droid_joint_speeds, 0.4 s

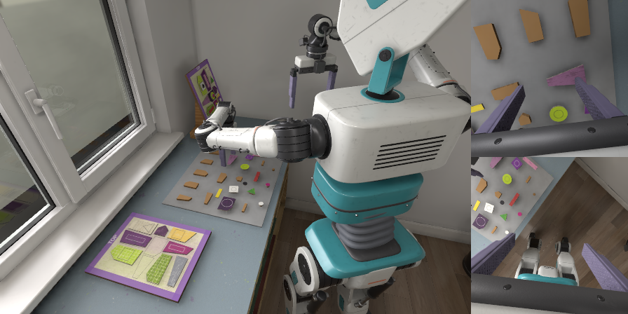R joints 117 6 -85 87 -63 98 -95, 371 40 1151, 0 0 -100, 0 -100 0, 128. L joints 66 41 -73 65 -107 83 77, 558 329 816, -1 0 -100, 80 -59 0, 96. Torso joints 389. Base. Camera -491 485 1590, 80 -14 -59, -21 -98 -4

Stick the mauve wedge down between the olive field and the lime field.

[0.00, 0.00, 0.00, 0.00, 0.00, 0.00, 0.00, 0.00, 0.08, -0.30, 0.00, -0.45, -0.03, -0.01, 0.09, 0.25, 0.000, 0.000, 0.000, 0.000]
